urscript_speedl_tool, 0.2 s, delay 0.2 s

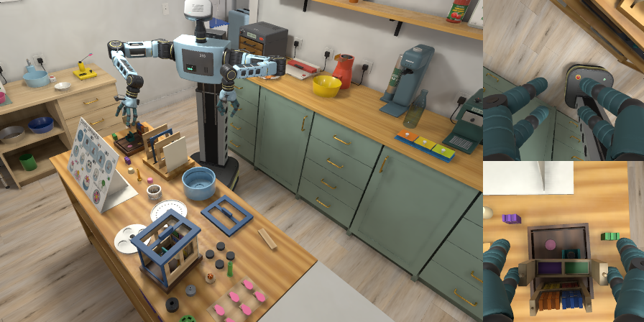R -614 917 1460, -32 90 -30, -68 0 73, 112, tips 18 -66 131, 19 66 131, -19 57 131, -19 -58 131. L -42 821 1406, 0 100 0, -98 0 19, 33, tips 19 25 131, 19 -25 131, -19 -26 131, -19 26 131. Base. Camera 1100, 2 63 77, 100 -4 0

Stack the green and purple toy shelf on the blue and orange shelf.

speedl(in_tool([-0.051, -0.010, -0.011, 0.02, 0.00, -0.03]), a=5) # right
rq_move(0) # right
set_thumb([0.000, 0.000, 0.000]) # right
set_index([0.000, 0.000, 0.000]) # right
set_middle([0.000, 0.000, 0.000]) # right
set_ring([0.000, 0.000, 0.000]) # right
speedl(in_tool([0.000, 0.000, 0.000, 0.00, 0.00, 0.00]), a=5) # left
rq_move(178) # left
set_thumb([0.000, 0.000, 0.000]) # left
set_index([0.000, 0.000, 0.000]) # left
set_middle([0.000, 0.000, 0.000]) # left
set_ring([0.000, 0.000, 0.000]) # left
set_base([0.000, 0.000, 0.00])
